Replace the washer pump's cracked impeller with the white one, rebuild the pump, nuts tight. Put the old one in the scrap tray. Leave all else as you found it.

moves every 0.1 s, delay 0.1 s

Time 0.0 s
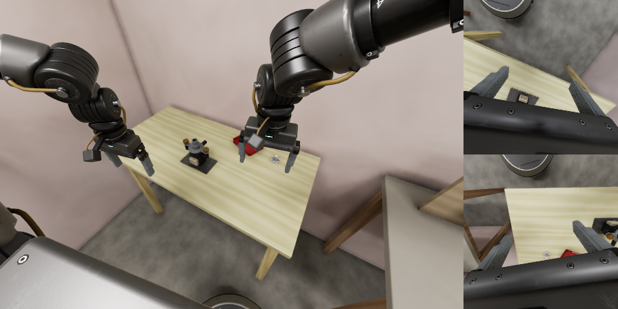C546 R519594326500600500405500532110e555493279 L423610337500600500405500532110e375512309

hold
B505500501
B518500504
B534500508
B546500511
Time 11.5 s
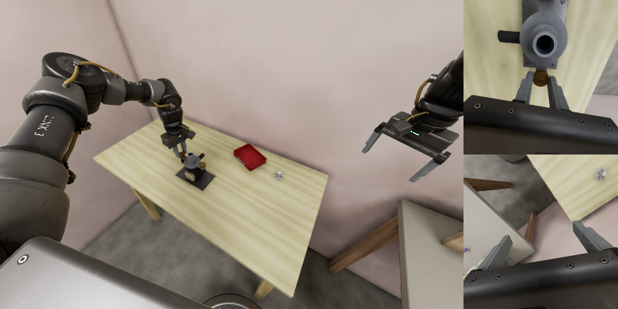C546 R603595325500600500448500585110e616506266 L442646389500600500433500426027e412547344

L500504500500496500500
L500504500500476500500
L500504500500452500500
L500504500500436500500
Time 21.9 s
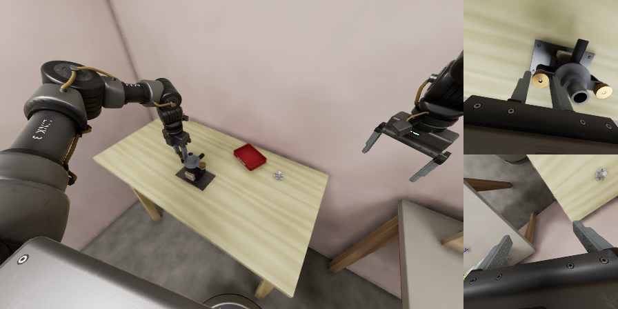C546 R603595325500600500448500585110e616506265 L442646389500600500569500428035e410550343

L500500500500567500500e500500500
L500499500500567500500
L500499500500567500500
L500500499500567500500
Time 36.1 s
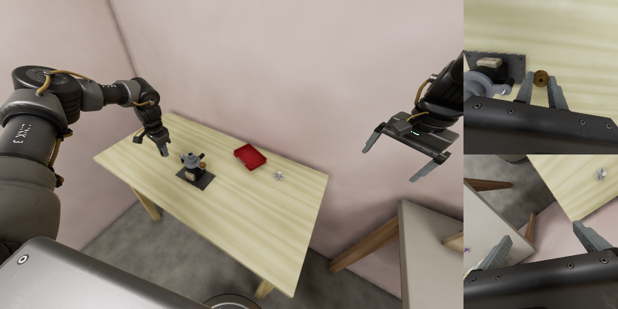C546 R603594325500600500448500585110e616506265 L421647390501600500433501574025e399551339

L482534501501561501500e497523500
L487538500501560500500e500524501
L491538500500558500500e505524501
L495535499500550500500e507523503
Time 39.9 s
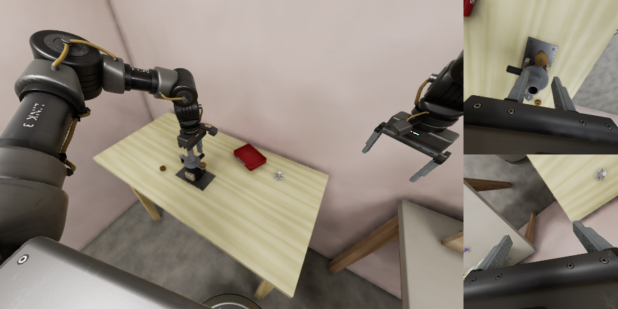C546 R603594325500600500448500585110e616506266 L464634374500600500443500418041e417537343

L510526497500541500500
L503525499500526500500
L500521500
L499514500500503500473
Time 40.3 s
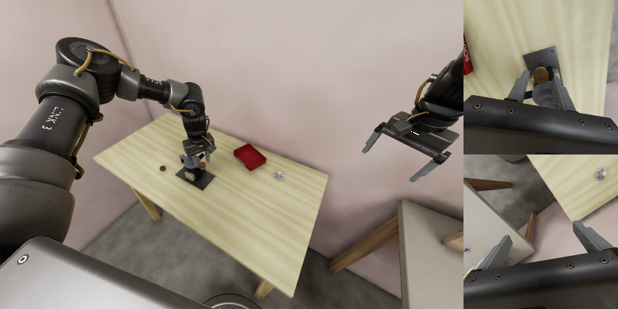C546 R603595325500600500448500585110e616506265 L467644372500600500411500455041e423540344

hold
hold
hold
hold
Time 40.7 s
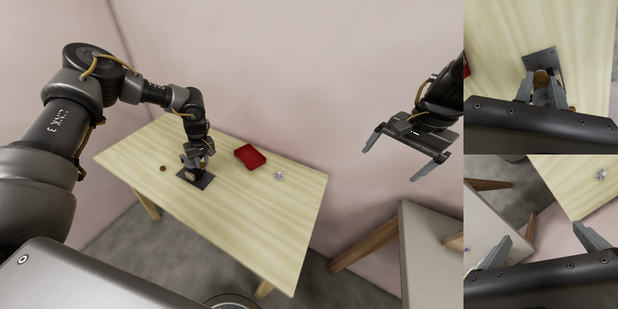C546 R603595325500600500448500585110e616506265 L467646372500600500410500456027e423543345

hold
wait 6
L500499499500475500500
L500499499500451500500e495505500
L500499500500435500500
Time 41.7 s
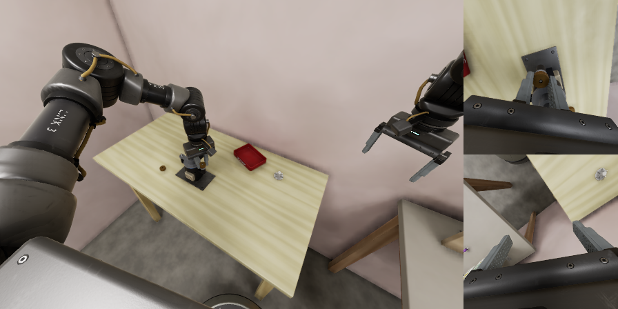C546 R603595325500600500448500585110e616506265 L467646372500600500415500448026e423543345

L500499500500433500500
L499499500500432500500
L499499500500433500500
L499499500500433500500
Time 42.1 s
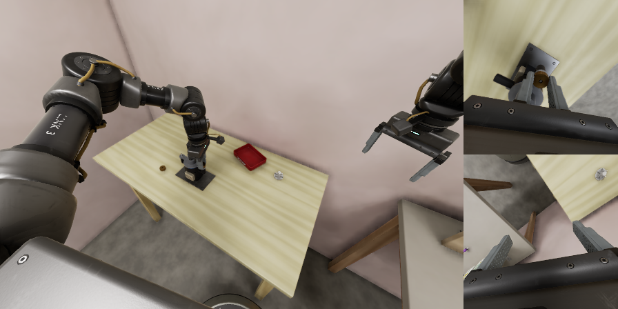C546 R603594325500600500448500585110e616506265 L467646372500600500486500401025e421548345

L499499500500433500500
L500499499500433500500e495509500
L500499499500433500500
L500499499500433500500e498501500
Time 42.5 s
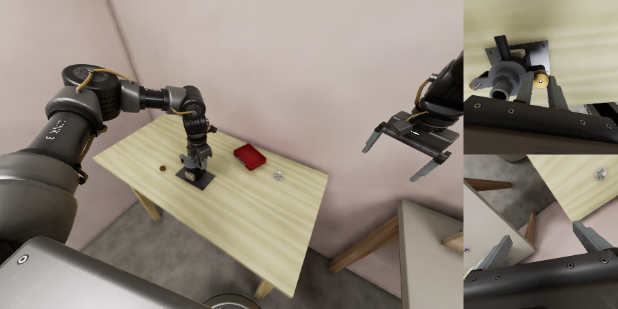C546 R603594325500600500448500585110e616506265 L467646372500600500568500427025e418553345

L500499499500432500500
L500499499500433500500e499497500
L500499499500432500500
L500499499500433500500e500497500
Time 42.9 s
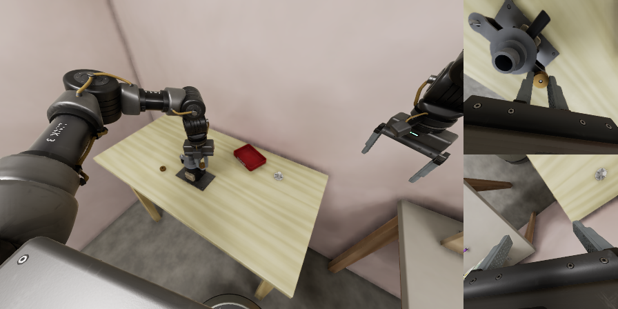C546 R603595325500600500448500585110e616506266 L467647372500600500600500508025e418555345

L500499499500433500500e500497500
L500499499500433500500
L500499499500433500500e499499500
L500499499499433500500
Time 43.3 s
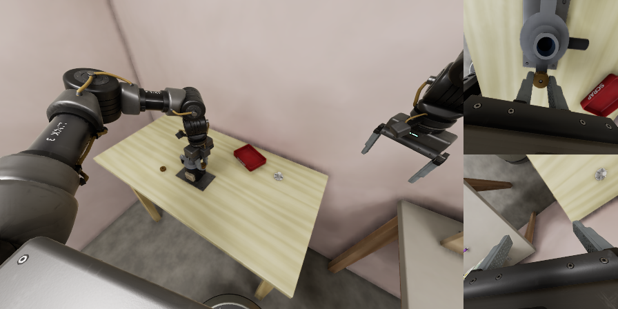C546 R603596325500600500448500585110e616507266 L467647372500600500556500583025e418554345

L500499499499432500500e501497500
L500499500499432500500
L500499500499432500500e502496500
L500498500499433500500
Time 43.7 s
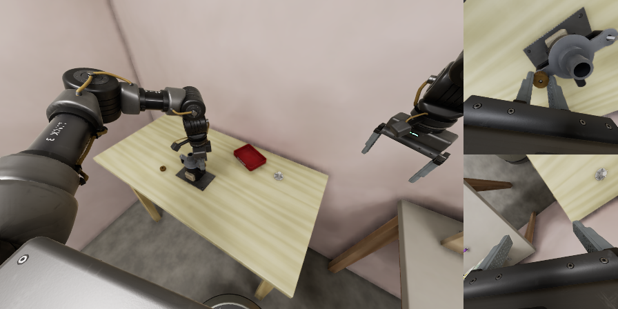C546 R603595325500600500448500585110e616506266 L467646372500600500470500595025e418554345

L500498500500433500500e500499500
L500498500500433500500e499499500
L500498500500441500510
L500498500500482500500
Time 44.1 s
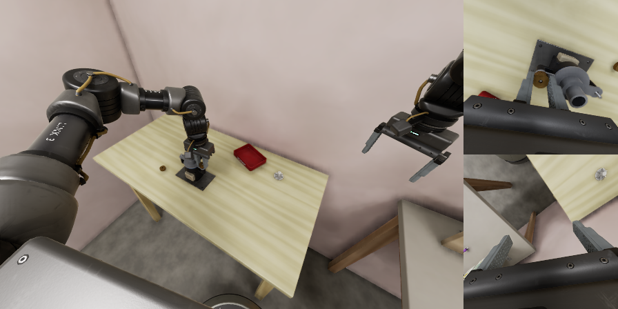C546 R603595325500600500448500585110e616506265 L467646372500600500407500537025e418554345

L500499500500529500500e502492500
L500499499500559500500
L500500499500567500500
L500500500500567500500e506489500
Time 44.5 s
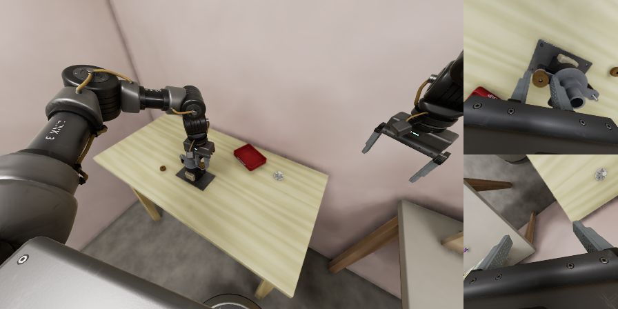C546 R603595325500600500448500585110e616506266 L467646373500600500413500549035e419552345

L500500500500567500500
L500500500500567500500
L500500499500568500500e505486499
L500499499500567500500e505493500
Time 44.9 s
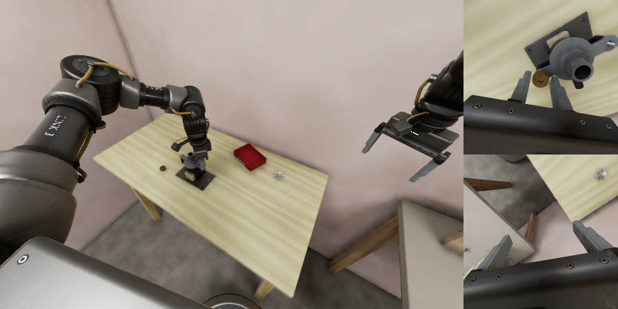C546 R603595325500600500448500585110e616506265 L467646372500600500484500599035e420548345

L500499500500568500500
L500500500500568500500e499501500
L500500500500567500500
L499500500500566500500e499502500
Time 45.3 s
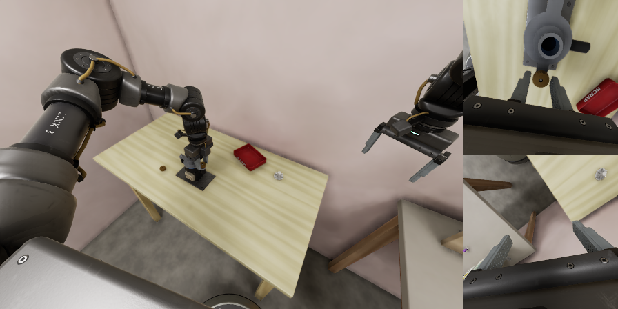C546 R603595325500600500448500585110e616506266 L467646373500600500568500573035e421545345

L500499500500567500500
L500500500500568500500e498502500
L500500500500568500500
L500500500500568500500e498502500
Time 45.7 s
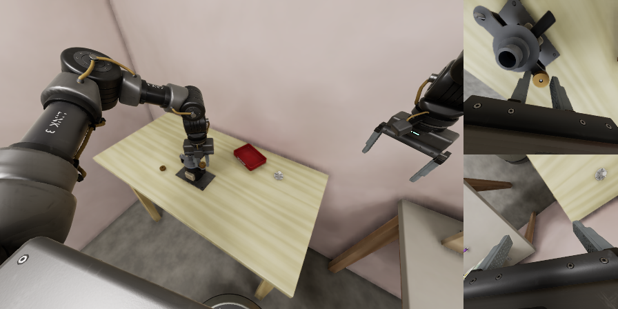C546 R603594325500600500448500585110e616506265 L467646372500600500600500494035e422545345

L500500500500567499500
L500500499500567499500e498502500
L500500500500567500500e499500500
L500500500500568500500e498502500
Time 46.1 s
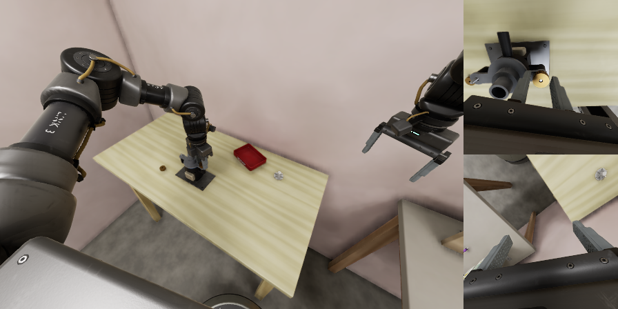C546 R603595325500600500448500585110e616506265 L467646372500600500557500418035e422545345

L500500500500567500500
L500500500500567500500e500500500
L500499500500567500500
L500500499500567500500
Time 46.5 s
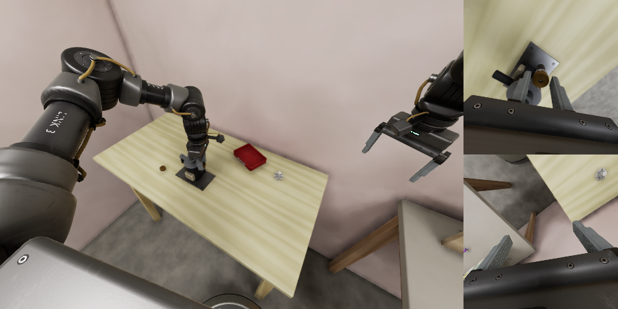C546 R603595325500600500448500585110e616506265 L467646372500600500472500404035e422545345

L500499500500564500500
L500500500500542500500
L500499500500519499500
hold
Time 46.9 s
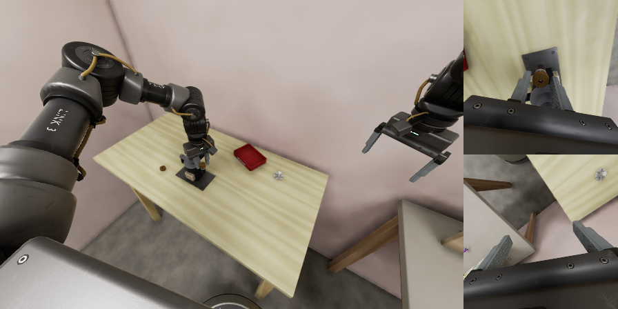C546 R603595325500600500448500585110e616506266 L467646373500600500412500453035e423542345

hold
hold
L500500500500475500483
L500500500500450501500
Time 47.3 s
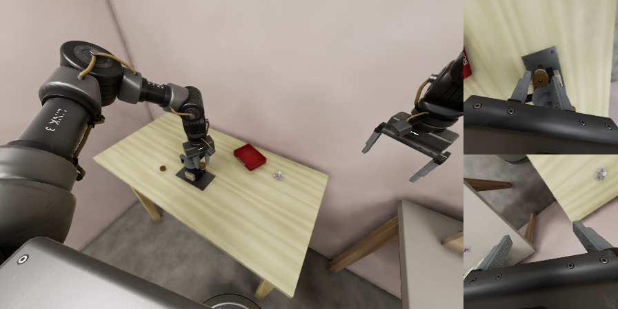C546 R603595325500600500448500585110e616506265 L467646372500600500410500456035e423542345

L500500500500434501500
L499500500500434500500
L499500500500433500500
L499500500500433500500e494509500
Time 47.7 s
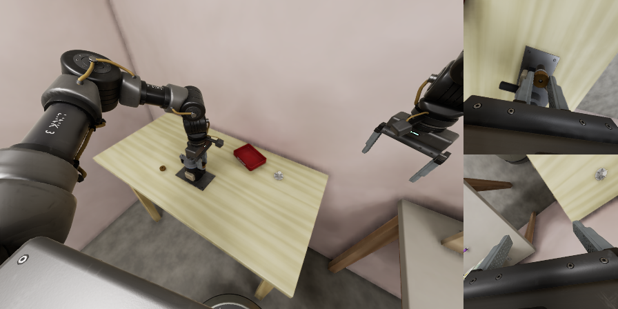C546 R603595325500600500448500585110e616506265 L467646372500600500464500407026e421546345

L499500500500433500490
L499500500500433500500
L499500499500432500500
L499500499500432500500
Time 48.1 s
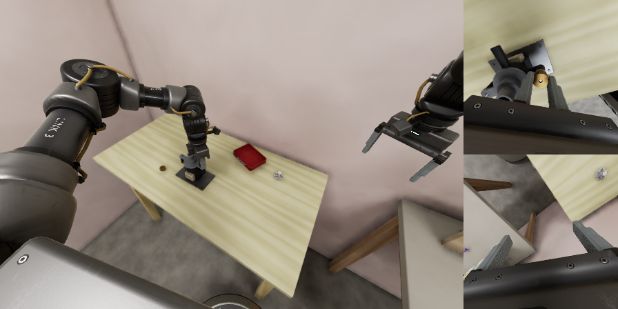C546 R603595325500600500448500585110e616506265 L467646373500600500550500413025e418551345

L499500499500432500500e499503500
L499500499500432500500
L500500499500432500500e501498500
L500500499500433500500e500499500
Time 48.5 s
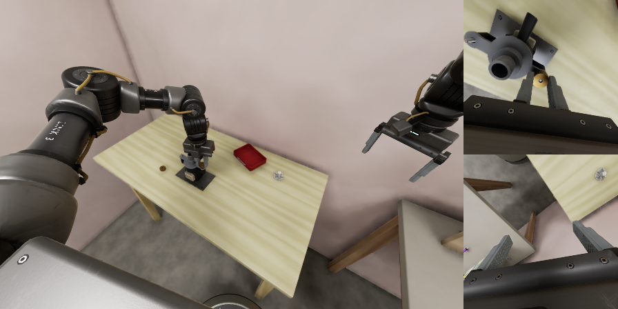C546 R603595325500600500448500585110e616506265 L467646373500600500599500486025e418554345

L500500499500433500500e501499500
L500500499500433500500e500499500
L500500499500433500500
L500500499500433500500e500499500
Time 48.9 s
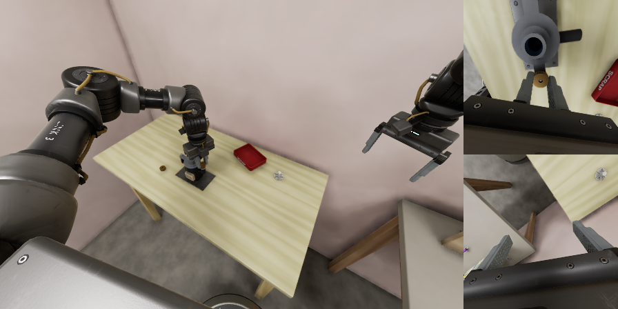C546 R603594325500600500448500585110e616506265 L467646373500600500573500568025e418553345

L500500499500433500500
L500500499500433500500e501497500
L500500499500432500500e499500500
L500500500500433500500e501498500
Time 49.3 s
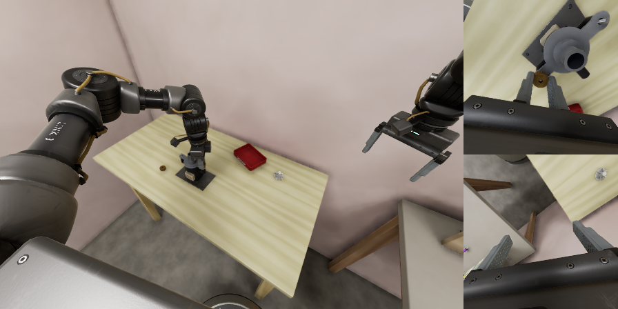C546 R603594325500600500448500585110e616506265 L467645372500600500492500600025e418553345

L500500500500432500500e500501500
L500500500500432500500
L500500500500433500500e499501500
L500500500500441500510
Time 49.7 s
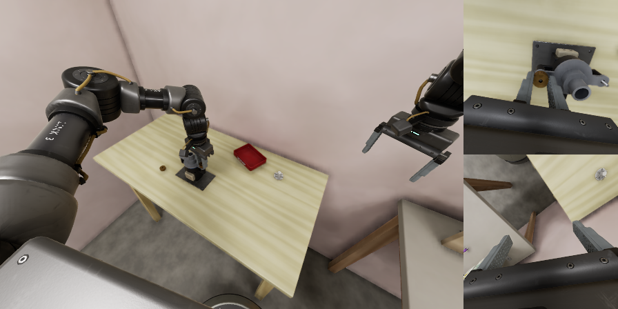C546 R603594325500600500448500585110e616506266 L467646372500600500417500556025e418554345

L500500500500482500500e501494500
L500500500500529500500
L500500500500560500500
L500499500500567500500e504489500
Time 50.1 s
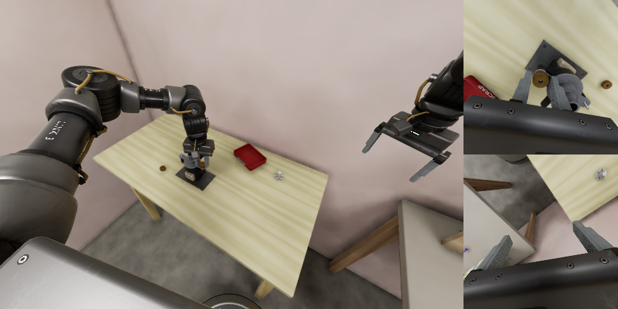C546 R603594325500600500448500585110e616506265 L467646372500600500404500529035e418552345

L500499500500567500500
L500499500500567500500e506486500
L500500500500567499500
L500500500500567500500
